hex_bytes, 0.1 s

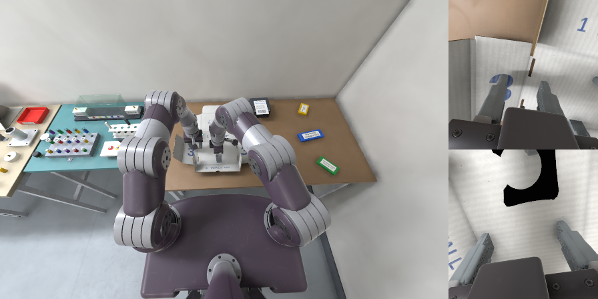R -30 835 454, 0 100 0, -3 0 100, 93. L -158 808 482, 0 100 -1, 100 0 5, 44. Base. Camera 849, 0 87 50, 100 0 0

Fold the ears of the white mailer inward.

80080080080080080000091280382380A81B800876800800800
